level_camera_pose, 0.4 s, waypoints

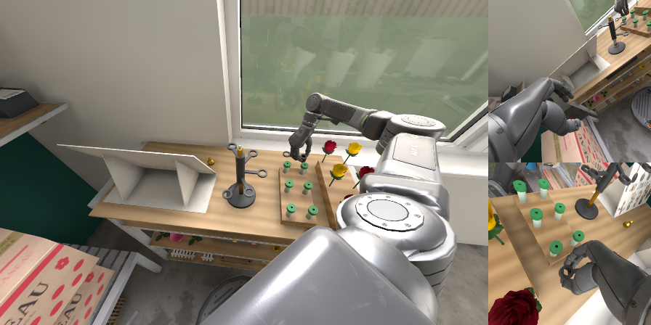R 258 504 512, 30 95 -9, -87 24 -44, 22, tips 15 27 124, 23 64 125, 6 64 125, -9 40 58, -21 40 53. L -430 187 9, 0 100 0, -17 0 -99, 46, tips 15 -16 124, 24 -77 126, 6 -77 125, -10 -40 66, -22 -39 60. Base. Head -35 47. Camera 589, 0 73 69, 100 0 0
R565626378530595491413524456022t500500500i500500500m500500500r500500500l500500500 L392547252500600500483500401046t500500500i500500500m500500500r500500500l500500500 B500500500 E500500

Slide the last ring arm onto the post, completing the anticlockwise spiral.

R546608374531595492415524453008t502519495i499490497m500490496r499501499l500501499 Lt500499501m500499501
